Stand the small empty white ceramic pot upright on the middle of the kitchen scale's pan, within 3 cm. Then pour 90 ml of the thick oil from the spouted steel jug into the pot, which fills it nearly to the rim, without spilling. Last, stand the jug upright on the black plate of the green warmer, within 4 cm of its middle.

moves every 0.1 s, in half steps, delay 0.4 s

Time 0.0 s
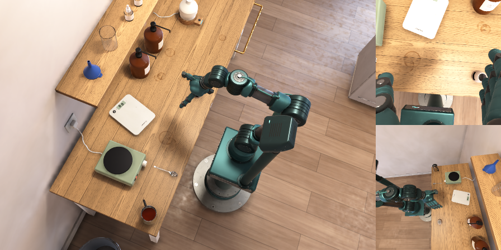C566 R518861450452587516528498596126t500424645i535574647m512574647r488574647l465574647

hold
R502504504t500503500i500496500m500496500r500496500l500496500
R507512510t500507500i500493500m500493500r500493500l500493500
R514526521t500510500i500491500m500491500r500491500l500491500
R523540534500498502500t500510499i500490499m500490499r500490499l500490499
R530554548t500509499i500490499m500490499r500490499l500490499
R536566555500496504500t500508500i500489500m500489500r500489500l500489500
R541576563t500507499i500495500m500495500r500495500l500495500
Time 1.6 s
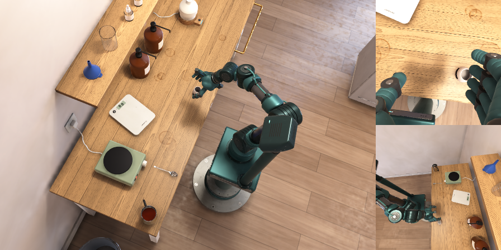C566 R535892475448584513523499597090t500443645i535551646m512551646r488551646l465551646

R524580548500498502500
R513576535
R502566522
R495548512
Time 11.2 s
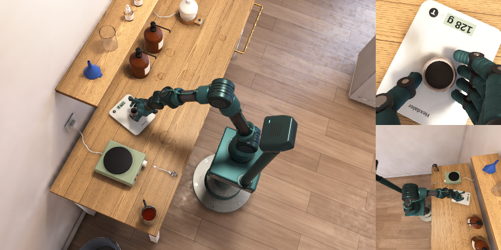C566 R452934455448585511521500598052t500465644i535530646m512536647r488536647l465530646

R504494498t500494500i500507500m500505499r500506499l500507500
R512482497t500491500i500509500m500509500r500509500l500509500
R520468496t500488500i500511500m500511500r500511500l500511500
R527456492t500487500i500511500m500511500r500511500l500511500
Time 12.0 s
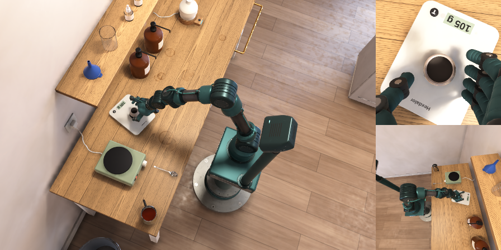C566 R454930454448585511521500598074t500454644i535546647m512546647r488546647l465546647

R519472430496468504500
R512482423496464504500
R510486421494464504500
R508488421494462504500
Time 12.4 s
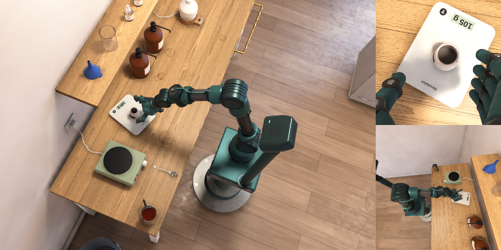C566 R460919448447584508515501599097t500442645i535557647m512557647r488557647l465557647

R508488421494462504500
R510492421494462504500
R510492421494462504500
R508494423494462504500
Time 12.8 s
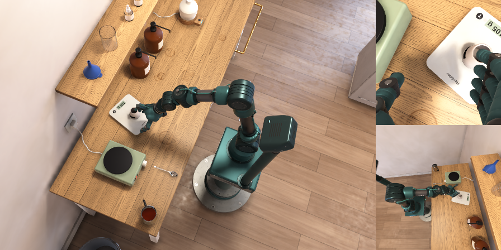C566 R463915433444583492491503600099t500440644i535558647m512558647r488558647l465558647

R508494423494464504500
R510496421494464504500
R510496419494462504500
R508498421494462504500
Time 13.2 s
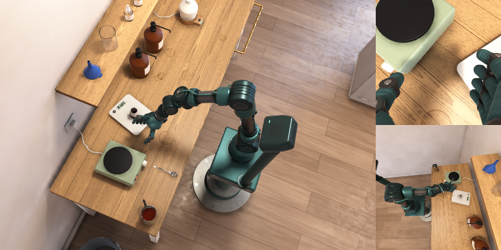C566 R465913416446580474464505593099t500440644i535558647m512558647r488558647l465558647

R506498423494462504500
R506500423494464504500
R508502423494464504500
R508504421494462504500
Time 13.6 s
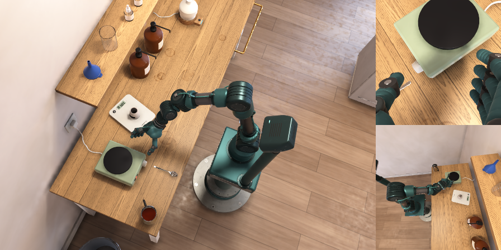C566 R467912399452577458441507580099t500440644i535558647m512558647r488558647l465558647

R508504421496462504500
R508504419496462504500
R508506421494464504500
R506508421494464504500
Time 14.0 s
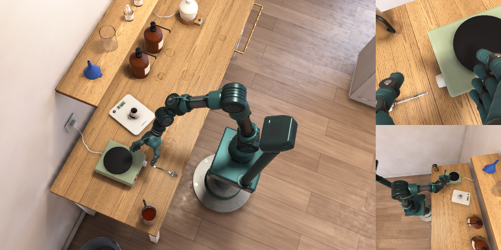C566 R468911382463574445421507561099t500440644i535558647m512558647r488558647l465558647

R508510417494462504500
R508510417494462504500
R506510419494462504500
R506512423494464504500
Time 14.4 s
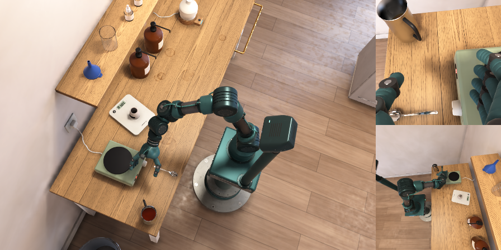C566 R470912365477572434408505538099t500440644i535558647m512558647r488558647l465558647

R506518423494468502500
R507520429496474502500
R507520439496480502500
R505518456498486502500
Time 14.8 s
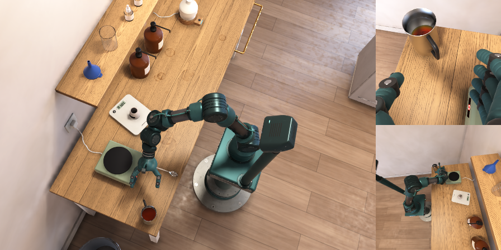C566 R471914348494569428401503511099t500440644i535558647m512558647r488558647l465558647

R502516472
R501510486
R502506496
hold
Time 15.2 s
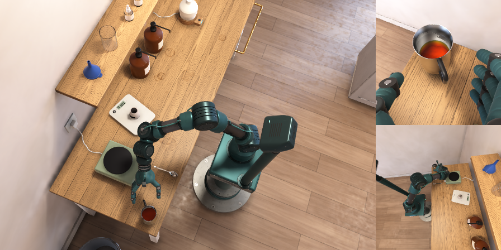C566 R473918333507567426400501491099t500440644i535558647m512558647r488558647l465558647

hold
hold
R502504494t500503500i500497500m500497500r500497500l500497500
R503512486t500505500i500499500m500499500r500499500l500499500
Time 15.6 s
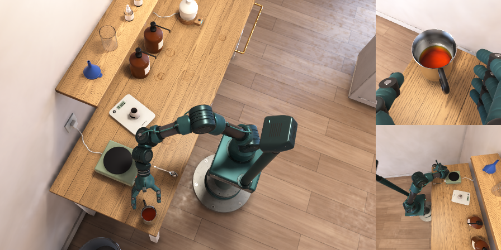C566 R473921329509567427401500489099t500440644i535558647m512558647r488558647l465558647

R506526473t500502500
R509534463
R511536459t500506501i500497500m500497500r500497500l500497500
R509536461t500512501i500495500m500495500r500495500l500495500
R506530469t500516501i500493501m500493501r500494501l500493501
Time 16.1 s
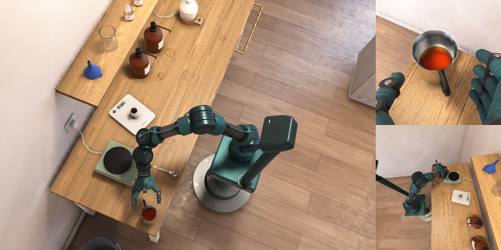C566 R474922328508567426401500489096t500442644i535556647m512556647r488556647l465556647

R502522476t500498500i500499500m500501500r500500499l500499500
R503514484t500492499i500503500r500502500l500503500
R501508490t500490499
R500504496t500494499
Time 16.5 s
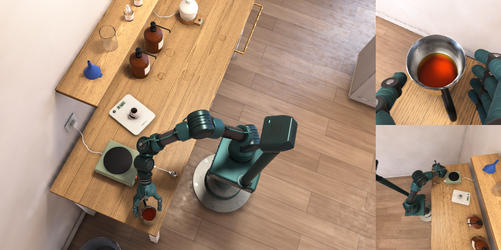C566 R475929320509567426401500489090t500446645i535554647m512554647r488554647l465554647

hold
hold
hold
Rt500505500i500497500m500497500r500497500l500497500
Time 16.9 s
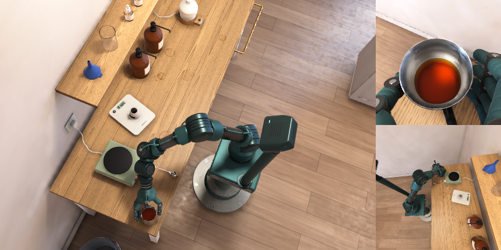C566 R476932317509567426401500489090t500446645i535554647m512554647r488554647l465554647

Rt500509500i500494500m500493500r500494500l500494500
Rt500512500i500491500m500490500r500491500l500491500
Ri500489500m500489500r500489500l500489500
Ri500489500m500489500r500489500l500489500
Rt500493500i500489500m500489500r500489500l500489500
Rt500495500i500501500m500501500r500501500l500501500
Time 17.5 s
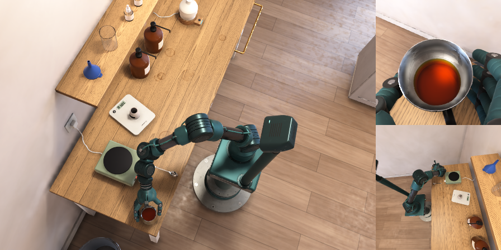C566 R476933316508567426401500489084t500448645i535551647m512551647r488551647l465551647

Rt500509500i500499500m500499500r500498500l500499500
Rt500525497i500495499m500494499r500493499l500495499
Rt500537493i500485498m500485498r500484498l500485498
Rm500485498r500483498
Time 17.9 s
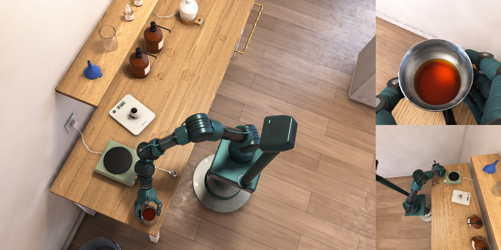C566 R476933316508567426401500489071t500450645i535539647m512539647r488540647l465539647

R500500500t500533492i500488498m500480497r500478497l500484498
R500498500t500533492i500492499
R500494500
R500482500
